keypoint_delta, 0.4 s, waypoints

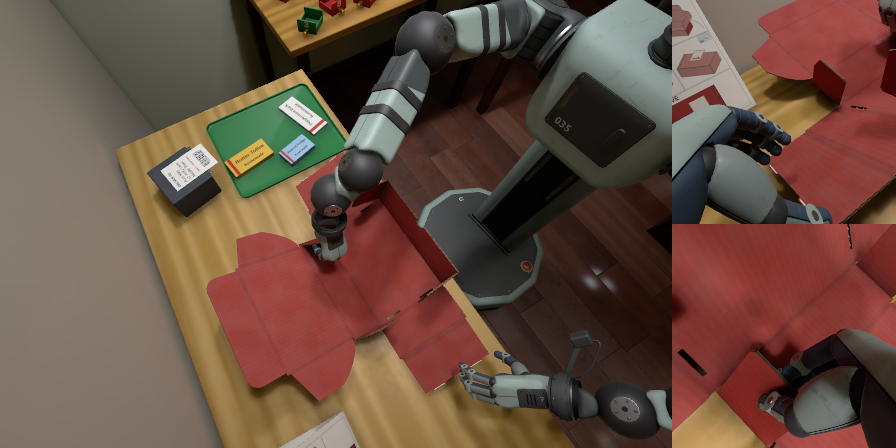R -44 699 256, -40 85 35, 38 50 -78, 0, tips 14 33 103, 18 43 105, 6 41 104, -10 39 103. L 247 672 10, -24 85 47, 94 9 32, 60, tips 12 -3 104, 18 -75 105, 4 -76 106, -11 -76 102. Base. Camera 759, -2 92 39, 100 3 0

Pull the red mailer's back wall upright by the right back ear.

R474500488529506515532506516t502530482i498478487m498490494r501495497 L532553457486475535487488508t500500500i500500500m500500500r500500500 B500500500
